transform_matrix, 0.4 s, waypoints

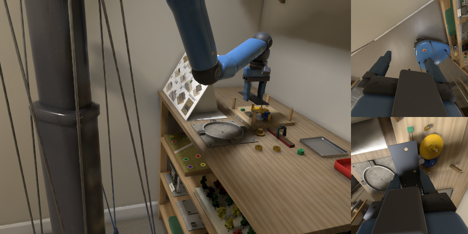R 513 -393 978, -1 0 -100, 64 -77 -1, 53. L 338 416 974, 0 0 -100, 0 -100 0, 94. Base. Camera -678 -551 1367, 85 36 -39, 40 -92 4
right matrix: 0.768 0.641 -0.007 0.513 0.641 -0.768 0.004 -0.393 -0.003 -0.007 -1.000 0.978; gripper: 0.053
left matrix: 1.000 0.000 0.000 0.338 0.000 -1.000 0.002 0.416 0.000 -0.002 -1.000 0.974; gripper: 0.094
base: 0.000 0.000 0.000

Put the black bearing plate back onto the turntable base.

right matrix: 0.764 0.645 0.000 0.571 0.645 -0.764 0.000 -0.420 0.000 0.000 -1.000 0.969; gripper: 0.043
base: 0.000 0.000 0.001
